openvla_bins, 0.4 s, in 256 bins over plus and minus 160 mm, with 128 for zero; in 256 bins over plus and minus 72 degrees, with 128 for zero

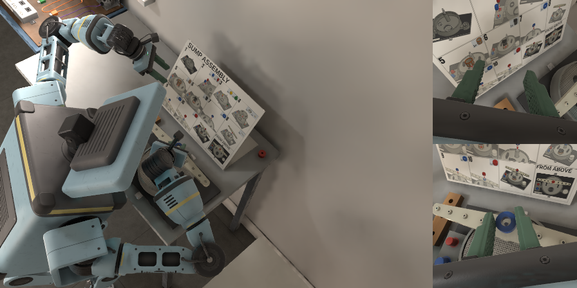R -130 4 1455, 21 -27 94, 92 37 -10, 27. L -186 -254 1534, 62 45 64, -7 85 -53, 53. Base. Camera 2271, 12 -52 -84

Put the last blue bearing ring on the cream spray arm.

126 128 129 128 127 128 0 128 128 128 128 128 128 123 128 128 128
